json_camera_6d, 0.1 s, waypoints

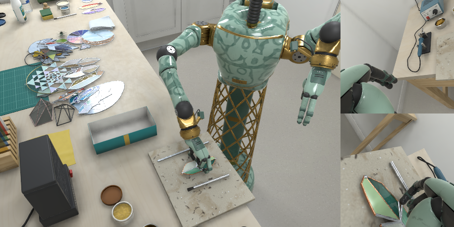R 94 174 923, -7 76 65, 55 57 -61, 29, tips 13 12 92, 13 68 92, 5 38 53. L 359 -14 750, 3 71 70, 36 -66 66, 81, tips 13 10 103, 18 -89 104, 3 -89 105. Camera 791, -3 -71 -70
{"right": {"position": [0.094, 0.174, 0.923], "rotation": [0.833, -0.311, 0.457, 0.548, 0.574, -0.608], "gripper": 0.029, "thumb": [0.013, 0.012, 0.092], "index": [0.013, 0.068, 0.092], "middle": [0.005, 0.038, 0.053]}, "left": {"position": [0.359, -0.014, 0.750], "rotation": [-0.932, -0.237, 0.275, 0.362, -0.660, 0.658], "gripper": 0.081, "thumb": [0.013, 0.010, 0.103], "index": [0.018, -0.089, 0.104], "middle": [0.003, -0.089, 0.105]}}

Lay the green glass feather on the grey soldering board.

{"right": {"position": [0.093, 0.176, 0.924], "rotation": [0.832, -0.304, 0.464, 0.549, 0.573, -0.608], "gripper": 0.013, "thumb": [0.013, 0.023, 0.090], "index": [0.015, 0.056, 0.089], "middle": [0.005, 0.038, 0.053]}, "left": {"position": [0.359, -0.013, 0.750], "rotation": [-0.932, -0.235, 0.276, 0.362, -0.660, 0.659], "gripper": 0.081, "thumb": [0.013, 0.010, 0.103], "index": [0.018, -0.089, 0.104], "middle": [0.003, -0.089, 0.105]}}
